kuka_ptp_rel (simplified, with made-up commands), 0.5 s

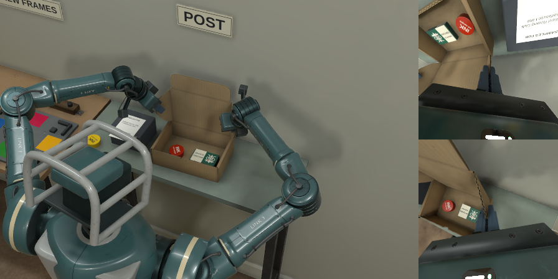R joints 117 40 -104 90 -80 62 19, 585 -142 151, 46 29 -84, 53 -85 0, 2. L joints 124 34 -115 88 -73 56 19, 588 117 149, 46 -28 -84, 53 85 0, 2. Torso joints 256. Base. Camera -533 -489 1266, 66 26 -71, 36 -93 0

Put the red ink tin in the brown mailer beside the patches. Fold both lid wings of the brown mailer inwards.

R: PTP_REL {A1 4.20, A2 -6.30, A3 -4.28, A4 3.26, A5 -8.81, A6 3.76, A7 30.73}
R: GRIP(3.5)
L: PTP_REL {A1 5.70, A2 -7.76, A3 -6.38, A4 2.36, A5 -5.83, A6 1.26, A7 29.44}
L: GRIP(3.7)
